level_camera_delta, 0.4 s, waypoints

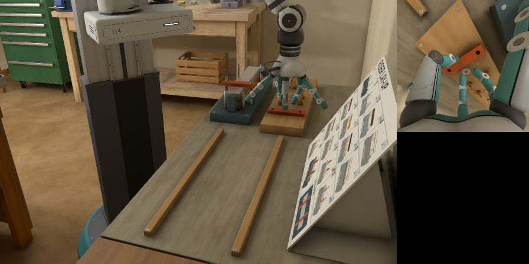R 252 452 1110, 0 100 0, 35 0 94, 40, tips 0 -27 147, 113 -36 129, 17 23 147, -17 23 147, -112 -37 130. Camera 491, -2 44 90, 100 5 0

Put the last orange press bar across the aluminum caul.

R500524501500501500494t500502500i500500501m498498500r502498500l498500498
